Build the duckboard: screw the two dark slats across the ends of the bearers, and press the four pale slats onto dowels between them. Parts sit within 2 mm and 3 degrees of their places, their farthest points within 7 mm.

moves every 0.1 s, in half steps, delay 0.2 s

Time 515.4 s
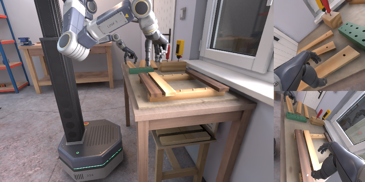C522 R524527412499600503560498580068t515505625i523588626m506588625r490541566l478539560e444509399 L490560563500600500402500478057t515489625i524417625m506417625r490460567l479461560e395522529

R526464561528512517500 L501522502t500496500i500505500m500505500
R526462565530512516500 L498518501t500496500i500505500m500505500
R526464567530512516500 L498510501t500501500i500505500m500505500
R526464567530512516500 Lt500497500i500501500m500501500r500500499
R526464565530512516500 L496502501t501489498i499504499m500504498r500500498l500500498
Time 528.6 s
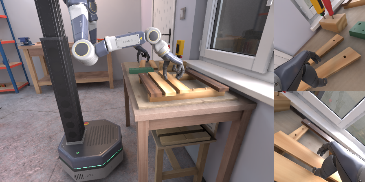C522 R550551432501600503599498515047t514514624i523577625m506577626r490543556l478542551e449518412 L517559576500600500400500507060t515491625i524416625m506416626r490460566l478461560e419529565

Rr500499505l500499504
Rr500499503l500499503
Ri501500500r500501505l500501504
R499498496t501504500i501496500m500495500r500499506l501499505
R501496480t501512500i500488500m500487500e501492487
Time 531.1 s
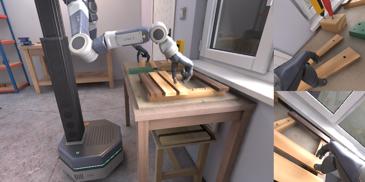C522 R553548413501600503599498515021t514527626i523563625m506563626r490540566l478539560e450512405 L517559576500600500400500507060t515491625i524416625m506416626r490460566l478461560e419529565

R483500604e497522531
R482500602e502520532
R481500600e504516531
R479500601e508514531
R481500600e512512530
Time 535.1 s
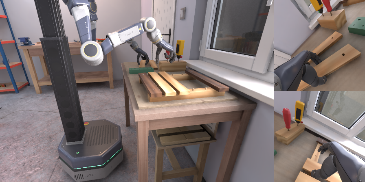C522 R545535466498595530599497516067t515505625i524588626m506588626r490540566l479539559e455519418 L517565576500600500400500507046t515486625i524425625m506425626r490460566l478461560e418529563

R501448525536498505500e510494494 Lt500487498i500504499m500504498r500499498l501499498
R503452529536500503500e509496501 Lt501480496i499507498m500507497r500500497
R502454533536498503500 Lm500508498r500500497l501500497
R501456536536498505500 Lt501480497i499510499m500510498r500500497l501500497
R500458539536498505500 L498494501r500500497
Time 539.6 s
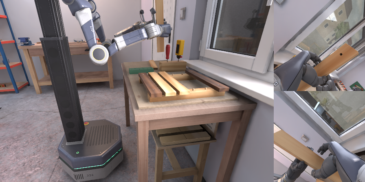C522 R545494516489504599599493511059t515508625i523582626m506581626r490540566l479539559e458524434 L544483522515500401401508485043t516484625i523426626m506426625r490457556l478458551e441523571

Rt500503500i500495500m500494500
Ri500495500m500494500
Rt500503500i500494500m500494500
Rt500503500i500494500m500499500
Rt500504500i500494500
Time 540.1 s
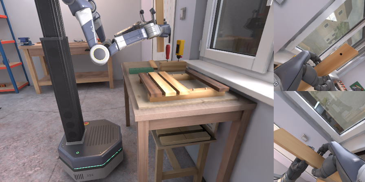C522 R545494516489504599599493511047t515512625i523575626m506574626r490540566l479539559e458524434 L544483522515500401401508485043t517484625i523426625m506427625r490457556l478458551e441523571

Rt500505500i500499500 Lt500480496
Rt500503499i500497499m500497499
Rt500510498i499493498m500493498r500500498l500500499
Rt501516497i499488497m500490497r500500497l501500497
Rt501519497
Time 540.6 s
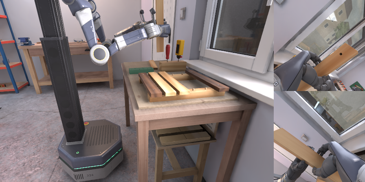C522 R545494516489504599599493511044t515514624i524573625m506573625r490540565l478539559e458524434 L544483522515500401401508485043t517484625i523426625m506427625r490457556l478458551e441523571

Rt501519497i499488498m499490498r500500497l501501497
Rr500500497 Lt499480496m500508497
Rl500500498 Lt499485498i500507499m500506499
Rt502519497m500491497r500500497l500500498 Lt500495500i500502500m500502500
Lt500501500i500499500m500499500
Rr500501497l500501498 Lt500502500i500498500m500498500
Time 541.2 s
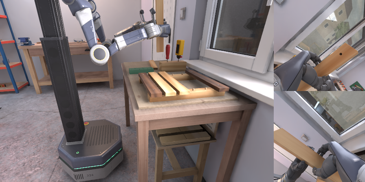C522 R545494517489504599599493511043t515514624i524572626m506572626r490540560l479540554e458524434 L544483522515500401401508485044t516485625i523426625m506427626r490457556l478458551e441523571

Lt500502500i500496500m500496500
Lt500503500i500495500m500495500
Rr499501499l500501498 Lt500506500i500491500m500491500r500502503l501502502
Lt499505500i500493500r500502506l500501503
Lt499501500r500500505l501502505
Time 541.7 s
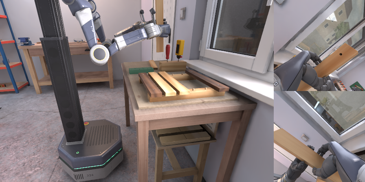C522 R545494517489504599599493512043t515514624i524572626m506572625r490541557l478541552e458524434 L544483522515500401401508485055t516490625i523420626m506420626r490458557l478458551e441523571

Rr500501499 Lr500500503l500501503
R499498496497500499500 L497498503r500500502l501502503
R500496478493500498500 L495500521r500500502l501501503
R503496458487500499500 L493500542504500500500r500500502
R507496437477500496500 L488500563516500502500r500500502
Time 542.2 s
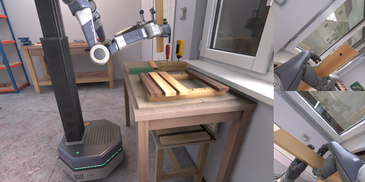C522 R545494515489507599599493512043t515514624i524572626m506572625r490542556l478541551e458524433 L544483524515500401401508485061t515491625i523416626m506416625r490459563l479461557e441523571

R510496423468500495500 L487500576529500504500l500500501
R511500418466500496500 L487500582534502504500r500501501l500500501
R513508418466500496500e520474453 L488502580536502505500r500501501
R513514419464500497500 L488508580536502505500
R512518422464500497500 L488512578536502505500r500500501
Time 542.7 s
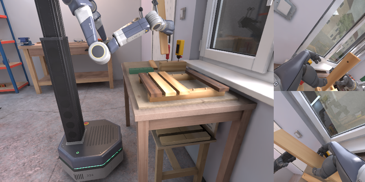C522 R549496491490538592599493513043t515514624i524572626m506572625r490542556l478541551e462519423 L542485547514529405401508488061t515491625i523416626m506416625r490460565l479461559e444519581

R514524426466500496500 L489518575536502503500
R517530429465502494500 L490530568536502503500e502474542
R517536433464500495500 L493546554536502505500
R516540436464500497500 L496560540536500505500
R516544438466502496500e505480474 L497568525534500504500
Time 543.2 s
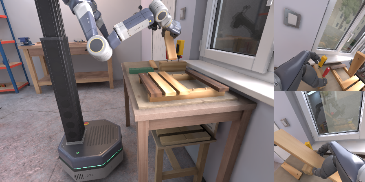C522 R553505473492564576599495515043t515514624i524572626m506572625r490542556l478541551e465513414 L540494565511557419401508492061t515491625i523416626m506416625r490460566l479461559e445512592

R518548441466500496500 L497574514535502506500
R519550443466500496500 L498576507536502505500
R517552446465500494500 L499576503536500503500
R517552446464502495500 L498578501536500503500
R517552446464502497500 L498578501536502505500
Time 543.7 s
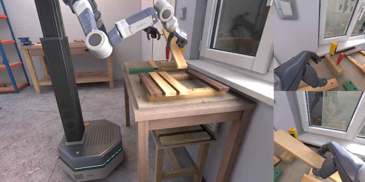C522 R558520455495586551599497516043t515514624i524572626m506572625r490542556l478541551e465509409 L540516570507581442400506495061t515491625i523416626m506416625r490460566l479461559e442514591

R516554447466500496500 L497578499536502505500e490508491
R516556448466500496500 L499578496536500503500e489510489
R516558453465502494500 L499580496536500503500
R514558458465502494500e501498497 L499580496536502505500
R509558473469500497500 L499580496535502506500
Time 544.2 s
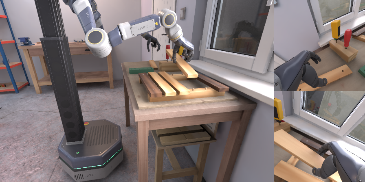C522 R564537439498598520599499515043t515514624i524572626m506572625r490542556l478541551e465508408 L540539571503596473400503498061t515491625i523416626m506416625r490460566l479461559e439518587

R503556486475500497500 L498576494532500505500
R499544498486500497500 L499562496525500503500
R498528501 L497544499515500500500
R496514501 L497522499508500499500
R496502501500500500500
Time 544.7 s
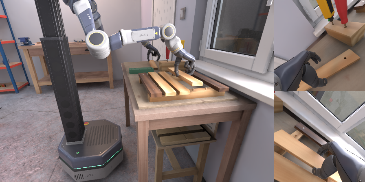C522 R565551434500600501599500516043t515514624i524572626m506572625r490542556l478541551e465510409 L540558570500600499400500499061t515491625i523416626m506416625r490460566l479461559e437521582

hold
R498496501
hold
hold
hold
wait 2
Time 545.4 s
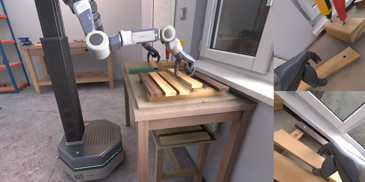C522 R565551434500600501599500516043t515514624i524572626m506572625r490542556l478541551e464510409 L540559570500600500400500499061t515491625i523416626m506416625r490460566l479461559e437521582

R500500500504498499500
R504502499507496497500
R502506499
R500506500502498499500
R498508501
R498508501500498500500
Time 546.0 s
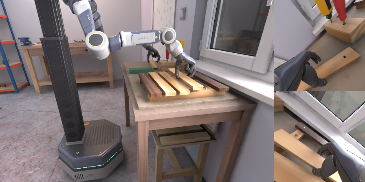C522 R566553434501600505598498518043t515514624i524572626m506572625r490542556l478541551e464510410 L540559570500600500400500499061t515491625i523416626m506416625r490460566l479461559e437521582

R498508501
R498508501
hold
hold
hold
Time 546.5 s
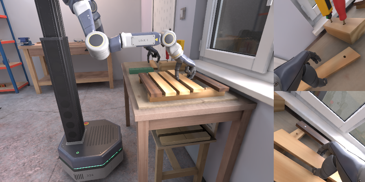C522 R566555434501600505598498519043t515514624i524572626m506571625r490542556l478541551e464511410 L540559570500600500400500499061t515491625i523416626m506416625r490460566l479461559e437521582

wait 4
R496498501t501510499i499494499m500496499
R496494501t500501500i500499500m500499500
R498486501t500498500i500501500m500501500
R498474501t500497500i500502500m500502500 L496498501
R496468500i500502500e506488489
R496472500t501500500i500504500m500504500r500499501l500499501
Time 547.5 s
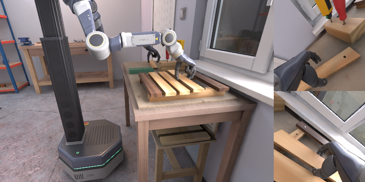C522 R566553434501600505598498519046t515512624i524573626m506573625r490542556l478541551e464510410 L540559570500600500400500499061t515491625i523416626m506416625r490460566l479461559e437521582

R498484501t500504500i500504500m500504500r500497503
Rr500499506l500499504
Rr500499505
R498498501t500502500l501499506
R499496496t500505500i500495500m500496500r500500505l501499506
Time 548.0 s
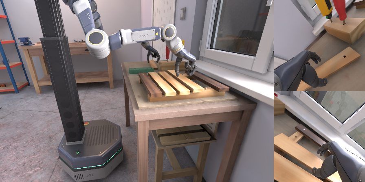C522 R566549434501600505598498519048t515514624i524578626m507578625r490540562l478540555e465509408 L540559571500600500400500499061t515491625i523416626m506416625r490460566l479461559e437521582

R501494480t500512500i500487500m500488500l501499504
R504492460t500512500i500487500m500488500
R508494432t500511500i500493500m500489500
R511500412t500503500i500495500
R511504408t500503500
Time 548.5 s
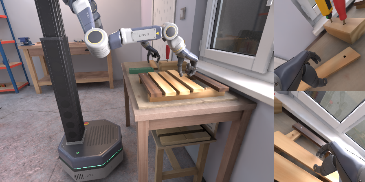C522 R568548423501600505598498519021t515528624i524565626m507564626r490540566l479539559e465507406 L540559571500600500400500499061t515491625i523416626m506416625r490460566l479461559e437521582

R508508417t500502499i500496499m500498499e510478483
R505516447t501512497i499493498m499494498r500500498l500500498e509486490
R500524478t500502499i500498499m500499499r500500499l501500500e504498500
R499526496t500507498i499497499m500497499r500500498l500500499
R498524501t499496502i501504501m500504502r500500501l500500501
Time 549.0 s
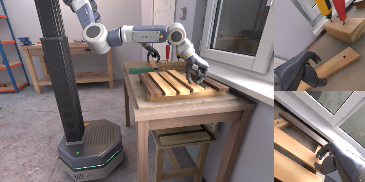C522 R569553407501600505598498519009t516535623i523558624m506559624r490540565l479539559e466503403 L540559570500600500400500499061t515491625i523416626m506416625r490460566l479461559e437521582

R496528501t499495502m500503501
R496534501t499500500i500501500m500501500r500500501
R496534501t499505499i499497499m500498499r500500497l501500497
R496530501t499504499i499498499
R496512501t500507499i499496499m500497499r500500497
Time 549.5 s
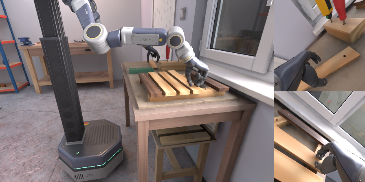C522 R569554407502600505598497519009t517535622i523560624m506559624r490540564l479539558e467504404 L539559571500600500400500499061t515491625i523416626m506416625r490460566l479461559e437521582

R498490505t500507498m500498499r500500497l501500497
R498470518t500504499i500498500
R491456536t499491503i501505502m500505502r500500502l500500502
R482470563
R481490587r500500503e492514512
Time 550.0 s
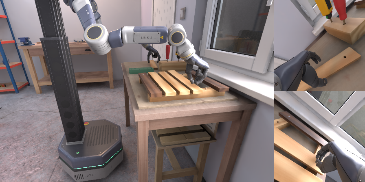C522 R569549411501600505598498519003t516540622i523558624m506558623r490540561l479539555e466504403 L540559570500600500400500499061t515491625i523416626m506416625r490460566l479461559e437521582

R481500600r500500502l500500502
R482500602r500500502
R482502602l500500502
R480500602
R480500602e512512525
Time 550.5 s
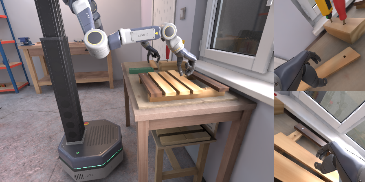C522 R565548437501600504598498518015t515532625i523562626m506562625r490540565l479539559e464510409 L540559571500600500400500499061t515491625i523416626m506416625r490460566l479461559e437521582

R481500598e517506526
R482502591e517506528
R485506581
R488518552
R492526524
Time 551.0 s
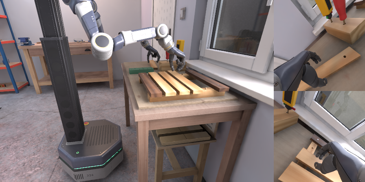C522 R560550465501600504598498519015t515532625i523562626m506562625r490540566l479539560e468512417 L540559571500600500400500499061t515491625i523416626m506416625r490460566l479461559e437521582

R496526506
R498522501
R497528499
R499534498
R499534498
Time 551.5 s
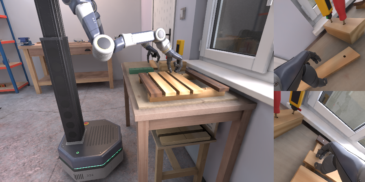C522 R560553467502600505598497519015t515531624i523562626m506562625r490540566l479539560e467514419 L539559571500600500400500499061t515491625i523416626m506416625r490460566l479461559e437521582

hold
hold
R497534497
hold
Rt500500501
